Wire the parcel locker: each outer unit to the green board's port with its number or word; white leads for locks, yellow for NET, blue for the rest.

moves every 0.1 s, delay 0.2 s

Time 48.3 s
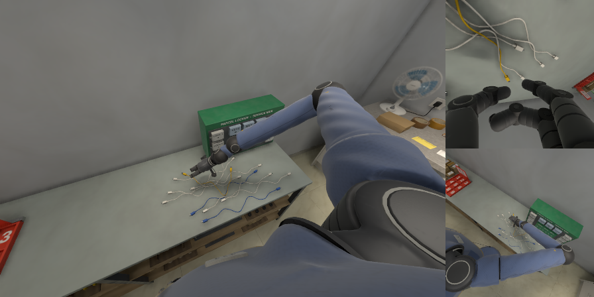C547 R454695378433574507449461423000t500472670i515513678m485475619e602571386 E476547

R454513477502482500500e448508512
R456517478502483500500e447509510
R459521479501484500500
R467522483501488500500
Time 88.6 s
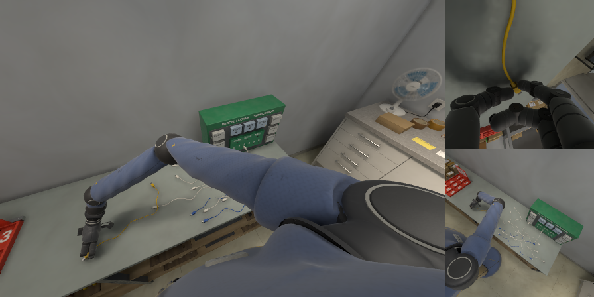C546 R338721279472574439560464429000t500478667i515505674m485475619e458599342 E476547

hold
R501498500
R502498501
hold
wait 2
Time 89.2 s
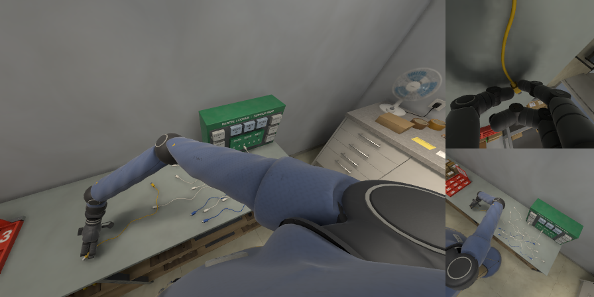C546 R339721279472574439560464429000t500478667i515505674m485475619e459599343 E476547

Rt500489504i500510505
Rt500485503i500516507
Rt500483502i500520507
Rt500495501i500508503
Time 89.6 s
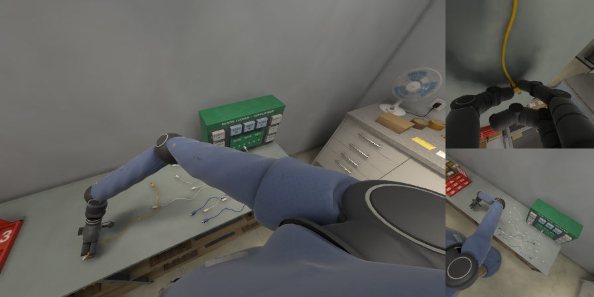C546 R339721279472574439560464429000t500478667i515505674m485475619e459599343 E476547

Rt500505500i500497499
Rt500508501i500492498
Rt500506500i500493498
hold
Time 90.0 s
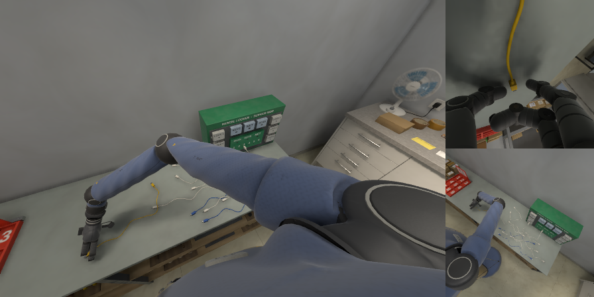C546 R339721279472574439560464429007t500467670i515518680m485475619e459599343 E476547

hold
R502499500500503500500
R502500501500506500500
R502501503501510500500
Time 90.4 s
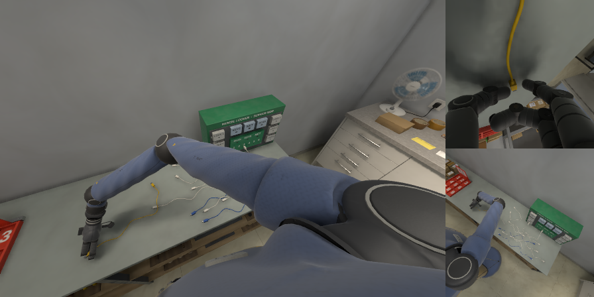C546 R339721279472574439560464429000t500471670i515513679m485475619e460599344 E476547

R503501504501513500500
R503500503500512501500
R502500502499509501500
hold
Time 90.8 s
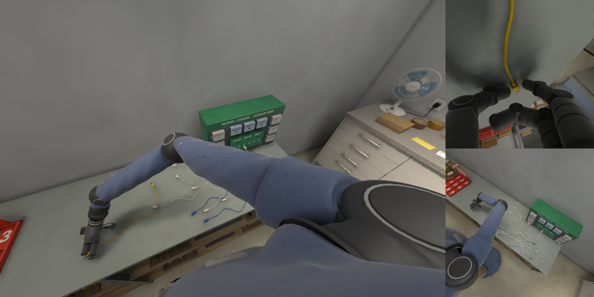C546 R339722280465575444550465421000t500471670i515513679m485475619e465602347 E476547

R501499500500501500500
hold
hold
hold
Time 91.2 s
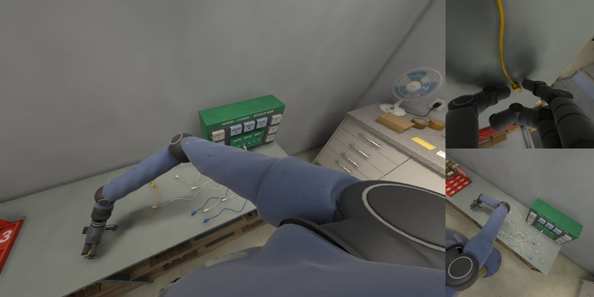C547 R339722281460574446544464418000t500471670i515513679m485475619e468605350 E476547

hold
Rt500508500i500484492
hold
Ri500486492
Rt500506497i500488492
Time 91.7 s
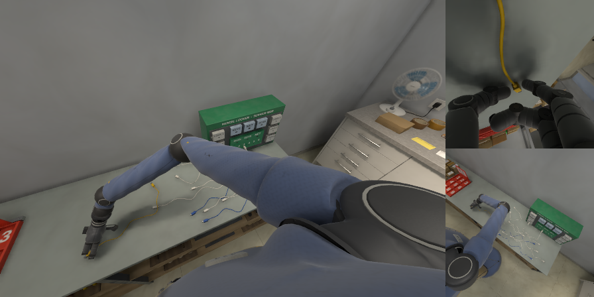C546 R339722281460574446544464418000t500473670i515510677m485475619e468605350 E476547

Rt500507495i500485490
hold
Rt500508495
Rt500511495
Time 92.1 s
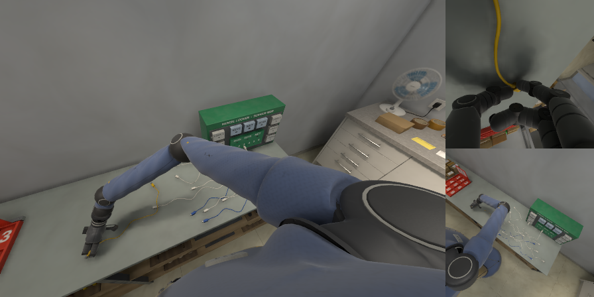C546 R339722281460574446544464418000t500476670i515502672m485475619e469605350 E476547

Rt500513494
hold
hold
R501494502
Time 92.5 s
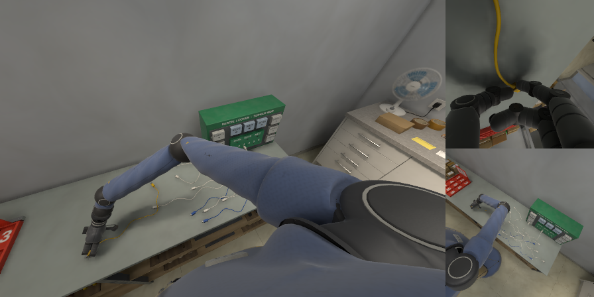C546 R339722281460574446544464418000t500477668i515502672m485475619e468605350 E476547

R503487505
R505478511
R506469515
R507460521
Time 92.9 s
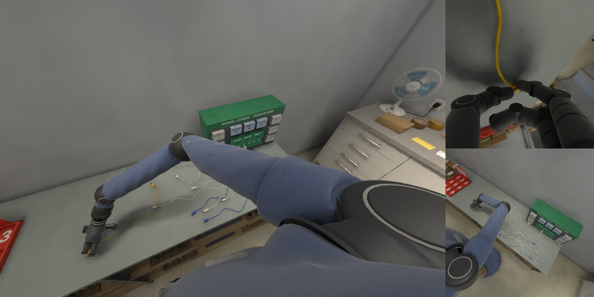C546 R340719283460574446544464418000t500478668i515503672m485475619e470602353 E476547

R507455523e511469523
R506453525
R504452524
R503453524500498500500
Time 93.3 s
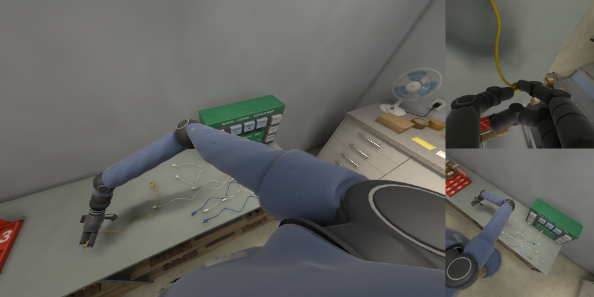C547 R342705291459574447544465417000t500478668i515503672m485475619e474593360 E476547

R501452524
R500453525500498499500e503467511
R498453525499498499500e501465509
R496453524499497500500
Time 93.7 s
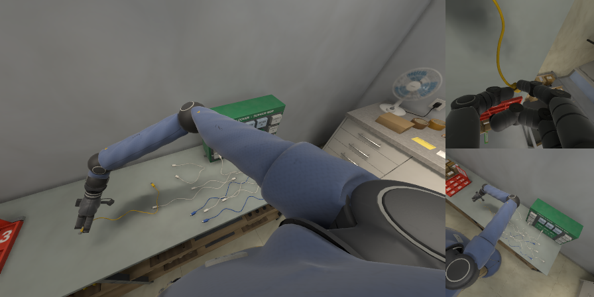C547 R344682303460574446545465418000t500478668i515503672m485475619e479576369 E476547

R495453524500497500500
R493452525
R492453525500498500500
R491454524500498500500
